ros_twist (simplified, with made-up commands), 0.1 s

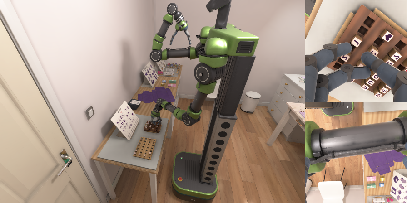R 266 -215 1587, 0 0 -100, 100 0 0, 126, tips 0 -75 146, 12 74 147, -12 74 147. L 433 -29 880, -8 1 -100, 89 45 -7, 0, tips 0 16 145, 12 -15 147, -12 12 128. Base. Camera 211 986 1831, 20 -81 -56, -98 -22 -3

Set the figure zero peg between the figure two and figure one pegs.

right_twist: {linear: {x: 0.000, y: 0.004, z: 0.000}, angular: {x: 0.00, y: 0.00, z: 0.00}}
right_gripper: {position: 0.126}
right_thumb: {thumb_x: 0.000, thumb_y: 0.000, thumb_z: 0.000}
right_index: {index_x: 0.000, index_y: 0.000, index_z: 0.000}
right_middle: {middle_x: 0.000, middle_y: 0.000, middle_z: 0.000}
left_twist: {linear: {x: 0.043, y: 0.245, z: -0.008}, angular: {x: -0.03, y: -0.01, z: -0.08}}
left_gripper: {position: 0.000}
left_thumb: {thumb_x: 0.000, thumb_y: 0.000, thumb_z: 0.000}
left_index: {index_x: 0.000, index_y: 0.000, index_z: 0.000}
left_middle: {middle_x: 0.000, middle_y: 0.000, middle_z: 0.000}
cmd_vel: {linear: {x: 0.000, y: 0.000}, angular: {z: 0.00}}
